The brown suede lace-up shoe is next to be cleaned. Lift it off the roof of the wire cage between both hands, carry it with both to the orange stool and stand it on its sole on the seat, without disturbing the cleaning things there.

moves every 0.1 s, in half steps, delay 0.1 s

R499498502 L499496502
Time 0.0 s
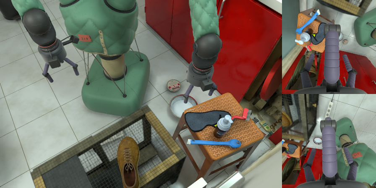C557 R418667391500600500402500522102e386553454 L546678371500600500402500521102e529563439

R499502502 L499502502
R499516502e500522496 L499516502e500522496
R499534502e499540497 L499532502e499540497
R498548503e501554498 L498546503e499554497
R498546503e501554498 L499544502e498554499
R499532502e501540498 L499532502e499542497
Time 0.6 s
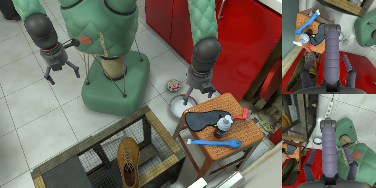C557 R418672391500600500402500522102e386557453 L546683371500600500402500522102e530568439

hold
hold
R499500502
hold
hold
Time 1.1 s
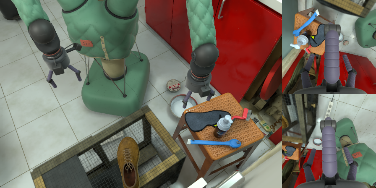C557 R418676391500600500402500522102e386562453 L546687371500600500402500522102e529573439

hold
R508506484498496499460 L483500489500500500460
R517516461496492500460 L467504477500498500460
R528526440493482500460 L452510463499496502460
R533532428488472500460 L445512456496492502500
R534530430484462499460 L444512458495492504500
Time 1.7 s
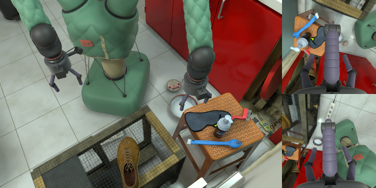C557 R421679386500600499402501518088e388565450 L542688367500600500402500521102e528574436

R531528435482456498500 L446512462495490504460
R531526439480454497500 L449512464495490504470
R530526441480454497500 L451512465497490505500
R527526441479454499500 L453512466497490505500
R526526443479454499500 L454512464496490507500
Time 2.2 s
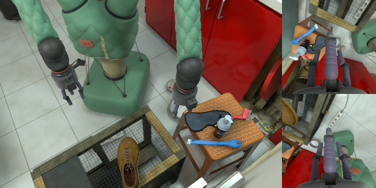C557 R427685372503599488401502489048e393573443 L531692359497600498401497514060e524578431

R529526442479454499500 L456514465494490506500
R528528444480454497500 L456516465495490504500
R528528444480454497500 L453516466495490504500
R528530444480454497500 L453516466495488504500
R528530444482454498500 L455518467497488505500
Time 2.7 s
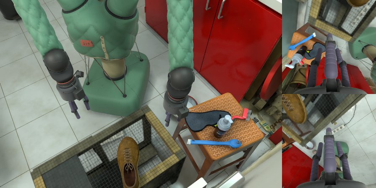C557 R433691360510597477410499457048e395580438 L522695352494600495400494507048e521582426

R528532447481454500500 L457520466497490505500
R528532447479456499500 L456522468497490505500
R528532447480456497500 L458524469494490506500
R527532449480454497500 L458526469494490506500
R529536450480454497500 L459528467495490504500
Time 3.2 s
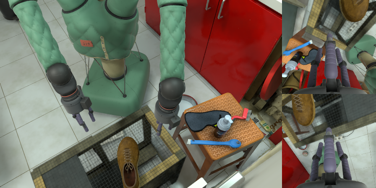C557 R439698349519593469427492432048e397589432 L513700345491599492400491500048e518587421

R530542448480454497500 L458534469495490504500
R531546446482456498500 L459540467495490504500
R533554447484462499500 L461548471497492505500
R531560451487472499500 L465554473498492503500
R527560460 L470554479
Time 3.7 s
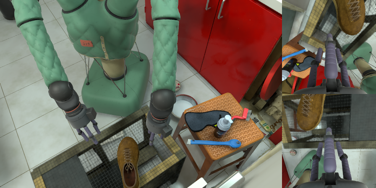C557 R445707338530589466452484414048e400603426 L505708338488599489401488493048e514595415

R521552470496492500500 L481548486
R513534482 L488530493
hold
R501504498498500499500
hold
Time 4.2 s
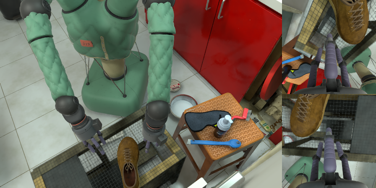C557 R449717332533588466458481411048e404617423 L502717335488599488401487491048e512603412

hold
hold
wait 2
R500492504 L498494503
L498492503
hold
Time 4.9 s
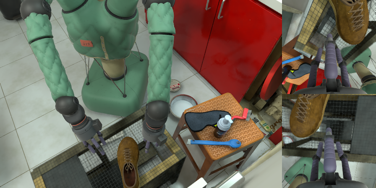C557 R449718332533588465458481411048e404617423 L501717335488599488401487491048e512603412

hold
hold
R504510493494498501493 L499510497492506502500
R511522486492494502500 L497524489483512504500
R517536480486490503500 L495538485474518507500
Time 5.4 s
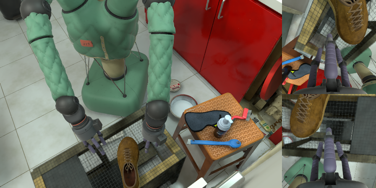C557 R450718331533588465458480411048e404617423 L501717335487598487401486492048e512603412

R522538476481488505500 L493542481470520510500
R524536477481488505500 L490542482468522510500
R526534481481488505500 L487538483470520510500
R529532483486492503500 L484536483478514505500
R533530485 L481534486
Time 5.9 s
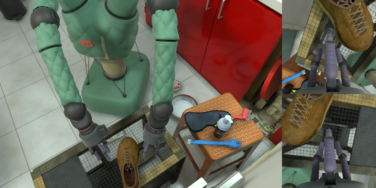C557 R454726327533585458466470411041e408628422 L500726331478593472402480509048e515608412

R534522491 L475524487
R533514497 L472516492
R525506501 L474504496
R520500505 L479500499499500502500
R515500507 L485498502
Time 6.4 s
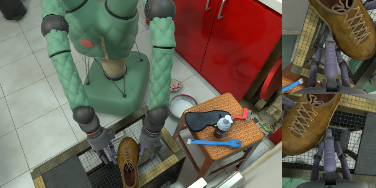C557 R461731324533583456468466412041e413637423 L495731328477592467403480513048e513613410

R514498508501498498500 L483498504
R514494511501498498500 L485492502
R513486510 L485486502
R514472508 L485470502
R514458508 L485456502
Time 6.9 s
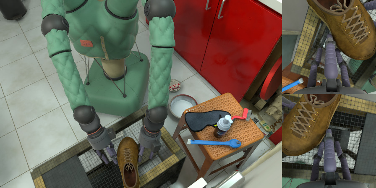C557 R461730324533584456468466412041e414636423 L495731328477592467403480513047e513612410

R514444508 L485442502
R513438510 L485436502
R513452510 L483450501
hold
R513490510 L485488502
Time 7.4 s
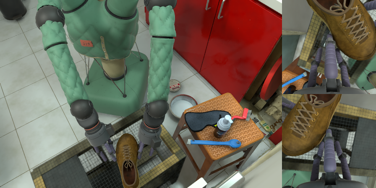C557 R461720324533583456468465412041e413627423 L495721328477592467403481513047e513605412

hold
R514498508
hold
R519494514 L491490506
R530486523 L503482518
R547476541 L520474536
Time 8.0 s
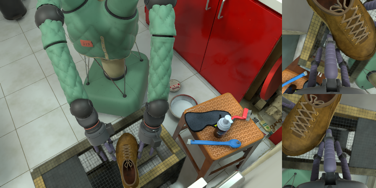C557 R461719325533584456468466412041e413626423 L495720329477592467403481513047e513604413

R562468560 L537468554
R575466577499500497500 L550468571500502504500
R584468592 L558470588
R586472600499500497500 L560476596502502504500
R585476602499500497500 L559480598502502504500
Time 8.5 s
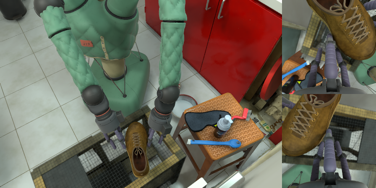C557 R473714337532583455468465412041e416614426 L506715340477591467403480514047e520595419

R581482600 L555486598502504504500
R580484599499500494500 L553492597
R583488601499502494500e549476547 L556494599502504504500
R591488604 L563498600501504506500
R601490603 L573498599501504506500
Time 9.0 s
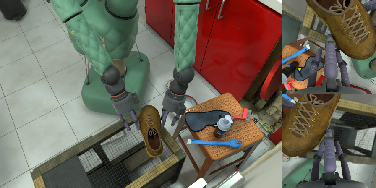C557 R485712353532583454467465413041e424605434 L519712357476592467403480515047e529587431

R609492601500502496500 L581502597501504506500
R616494593 L587502592502504504500
R622496588499502494500 L593506586502504504500e554502538
R627498579499502494500 L598508577501504506500e557510533
R632500572 L600510569503504507500e555518529
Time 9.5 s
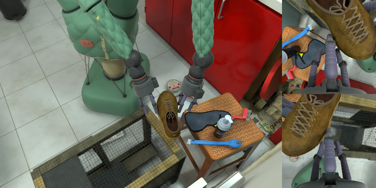C557 R507712374530583454464465413041e437605446 L541713376476592468404480518047e539584442

R636502566499502494500 L605514563503504507500e551534527
R638506562 L605518558501504506500
R637516557 L603530554
R630530552 L598542551
R615542546 L583556544
